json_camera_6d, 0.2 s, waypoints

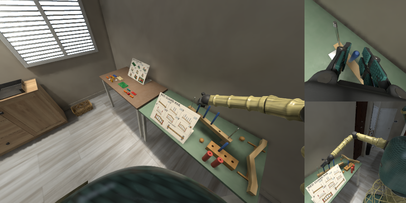R 480 20 1006, 24 14 96, 93 25 -27, 32. Base. Camera 882, 0 -73 -68
{"arm": {"position": [0.480, 0.020, 1.006], "rotation": [0.274, -0.959, 0.070, 0.932, 0.247, -0.266], "gripper": 0.032}, "base": [0.000, 0.000, 0.000]}

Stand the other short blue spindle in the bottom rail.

{"arm": {"position": [0.470, 0.019, 0.960], "rotation": [0.277, -0.958, 0.070, 0.931, 0.249, -0.269], "gripper": 0.032}, "base": [0.000, 0.000, 0.000]}
